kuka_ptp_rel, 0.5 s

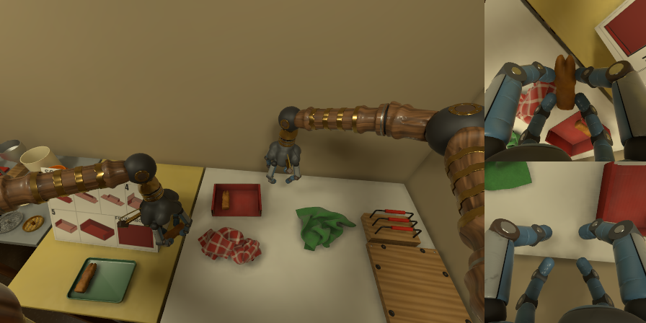R joints 26 90 -113 83 94 -67 7, 751 -106 137, 0 0 -100, 65 76 0, 63, tips 0 -41 179, 41 0 179, 0 42 179, -40 0 178. L joints 70 80 -110 127 79 -78 -32, 465 271 138, -13 -13 -98, 0 99 -14, 45, tips 0 33 178, 32 -1 178, 1 -32 178, -32 2 178. Torso joints 477. Base. Camera 119 8 863, 69 5 -72, 8 -100 0

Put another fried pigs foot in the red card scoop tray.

R: PTP_REL {A1 0.00, A2 0.02, A3 -0.02, A4 0.10, A5 -0.04, A6 0.02, A7 0.10}
R: GRIP(62.8)
L: PTP_REL {A1 -12.86, A2 -5.33, A3 4.64, A4 -10.08, A5 -1.92, A6 0.28, A7 19.93}
L: GRIP(29.6)
L: SET_middle({middle_x -1.2, middle_y -0.9, middle_z -0.1})
L: SET_ring({ring_x 0.9, ring_y -1.0, ring_z 0.1})
